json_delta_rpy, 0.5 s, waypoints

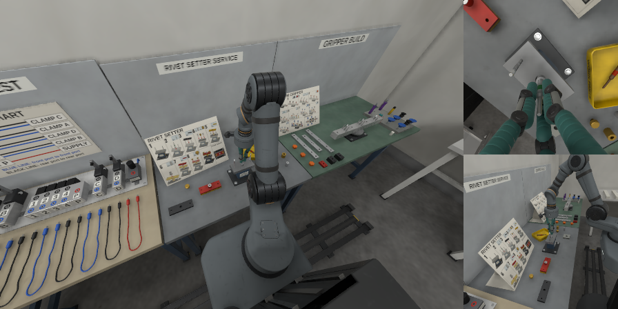R 490 -135 153, 1 0 -100, 100 1 1, 11. Camera 10 138 823, 60 -26 -75, -40 -92 0

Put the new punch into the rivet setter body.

{"arm": {"position": {"x": 0.1, "y": -0.3, "z": -7.4}, "rotation": {"roll": -0.1, "pitch": 0.2, "yaw": 0.0}, "grip": 0.00}}
